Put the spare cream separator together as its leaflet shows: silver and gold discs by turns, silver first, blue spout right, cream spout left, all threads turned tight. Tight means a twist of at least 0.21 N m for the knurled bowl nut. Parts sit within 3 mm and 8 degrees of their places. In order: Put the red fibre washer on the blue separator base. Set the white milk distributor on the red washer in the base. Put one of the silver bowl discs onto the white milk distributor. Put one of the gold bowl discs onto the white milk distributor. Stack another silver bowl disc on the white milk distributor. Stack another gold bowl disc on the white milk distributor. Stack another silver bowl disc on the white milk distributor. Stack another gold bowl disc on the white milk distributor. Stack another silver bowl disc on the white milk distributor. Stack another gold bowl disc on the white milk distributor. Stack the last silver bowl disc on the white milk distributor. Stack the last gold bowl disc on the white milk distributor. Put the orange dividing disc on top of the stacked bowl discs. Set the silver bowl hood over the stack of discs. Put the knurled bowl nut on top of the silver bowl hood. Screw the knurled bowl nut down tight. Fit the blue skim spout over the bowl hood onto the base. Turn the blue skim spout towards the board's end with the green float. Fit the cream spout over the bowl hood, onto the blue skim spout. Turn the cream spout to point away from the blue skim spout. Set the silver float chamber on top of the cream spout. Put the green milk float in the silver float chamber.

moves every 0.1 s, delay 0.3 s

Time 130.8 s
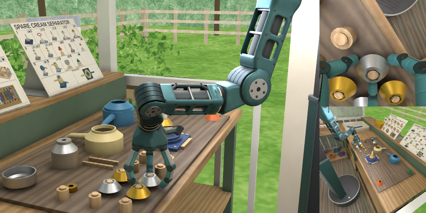C515 R495616497500600500503500400058t500463653i532519652m468519652e557555503

hold
hold
Rm502499500
hold
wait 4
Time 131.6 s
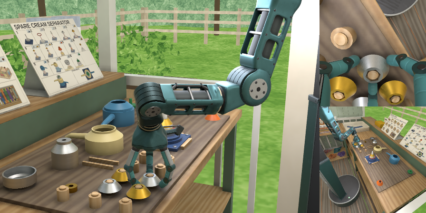C515 R495616497500600500503500400056t500465652i531518652m468518652e557555503

R500501500
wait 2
R500488500
R500476501500501501500
R502471509499502508500
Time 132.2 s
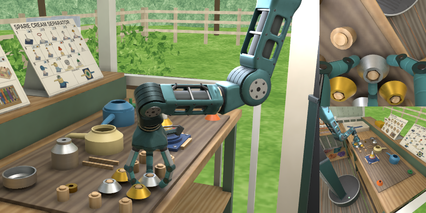C515 R495616497500600500503500400056t500465652i531518652m468518652e557555503

R505472520498504514500
R507473533499507513500
R508475542500510508500
R507478547501511504500
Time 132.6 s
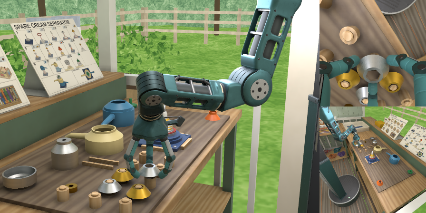C515 R495608498495600499502499400056t500465652i532518652m468518652e560556505

R506481548502511502500
R506483547502512500500
R506483548501512499500
R507484549501512498500
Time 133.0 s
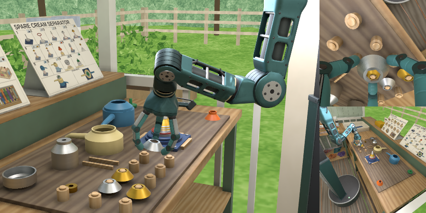C515 R498597515481598500489497401056t500465652i532518652m468518652e569558510

R507485550501512498500
R506487549501511497500
R506488549501510497500
R506489550500510496500
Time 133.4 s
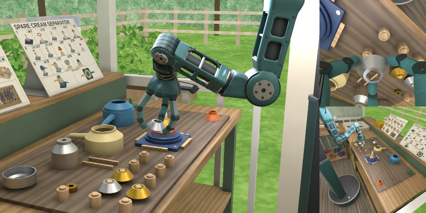C515 R499591533482598503474498403056t500465652i532518652m468518652e566558513

R506490550499509495500
R507492550498508495500
R507495549497508495500
R505500540496506494500
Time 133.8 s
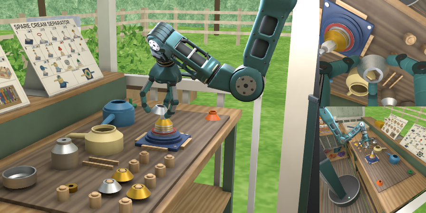C515 R502585555486599506459500409056t500465652i532518652m468518652e559556519

R503505528496504494500
R501505514497502496500
hold
hold
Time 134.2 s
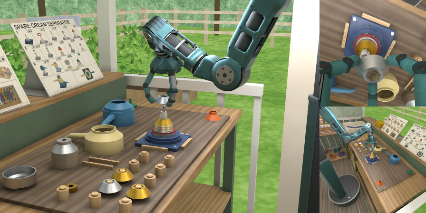C515 R505583578496600502447500415056t500465652i532518652m468518652e550551531

hold
hold
hold
R500514501
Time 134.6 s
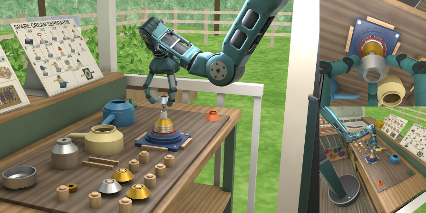C515 R505584582500600499446499416056t500465652i532518652m468518652e547549534

R500528501500501500500
R500529500
R500524500501501500500
R500519500
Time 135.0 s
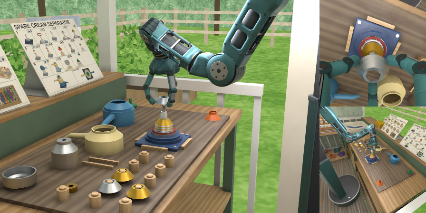C515 R505586582500600499446499416056t500465652i532518652m468518652e548550533

R500514499
R500512500
R500512500
R500508500
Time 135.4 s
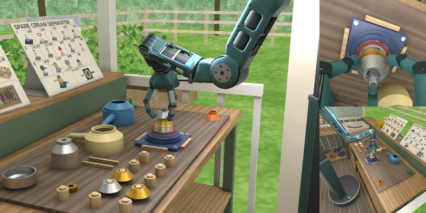C515 R505597582500600500444500417056t500465652i532518652m468518652e550551532

hold
hold
Rt500501500i498500500
Rt500501500i499500500m501500500
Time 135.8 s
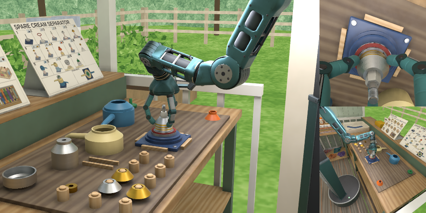C515 R505602582500600500444500417056t500465652i532518652m468518652e550551531

Rt500499500i501500500m499500500
Rt500499500i501501500m499501500
Rt500498500i502501500m498501500
Rt500497500i503501500m497502500
Rt500494500i505503500m495503500
Rt500494500i504502500
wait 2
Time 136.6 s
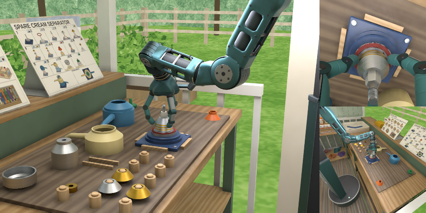C515 R505602582500600500444500417061t500462652i534520652m466520653e550551531

R500497500
R500485500
R500472499501500501500
R499462492505499506500
